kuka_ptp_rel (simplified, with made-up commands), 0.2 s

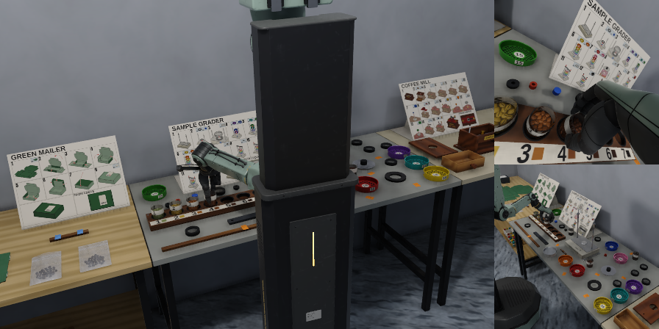R joints -34 -5 99 -30 -72 55, 489 175 65, 0 0 -100, 96 -29 0, 40, tips 18 23 148, 30 81 149, 8 83 150, -14 51 67. Torso joints 738. Base. Camera -1153 385 957, 88 -20 -42, -25 -97 -6

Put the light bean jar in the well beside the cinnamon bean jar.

PTP_REL {A1 0.02, A2 -0.24, A3 -0.18, A4 -0.08, A5 0.50, A6 0.28}
GRIP(24.9)
